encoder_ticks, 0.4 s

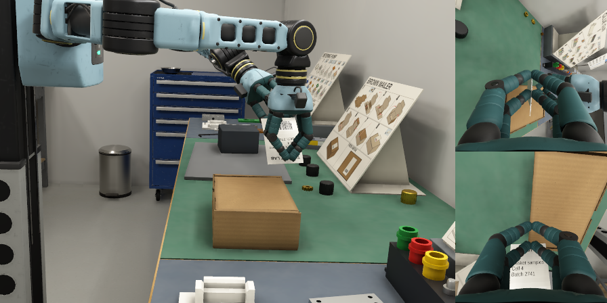R joints 85 60 -86 81 -93 88 21, 534 -383 147, 2 0 -100, -100 0 -2, 0, tips 19 -5 131, 19 8 130, -19 6 130, -19 -7 130. L joints 87 -9 -98 66 -125 35 20, 549 -266 199, 50 -65 -58, 0 -67 74, 0, tips 19 7 131, 19 -7 130, -19 -6 131, -19 7 130. Torso joints 763. Base. Camera 292 -1303 357, 13 97 -22, 99 -12 4
3011,2732,1071,2967,985,3045,2284,0,19,-5,131,19,8,130,-19,6,130,-19,-7,130,3033,1942,938,2803,623,2446,2270,0,19,7,131,19,-7,130,-19,-6,131,-19,7,130,763,0,0,2048

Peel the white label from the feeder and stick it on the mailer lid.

3011,2730,1070,2965,985,3045,2284,0,19,-3,130,19,4,129,-19,3,129,-19,-4,129,3033,1942,938,2803,624,2445,2269,0,19,5,129,19,-4,129,-19,-3,129,-19,5,129,763,-4,-8,2044
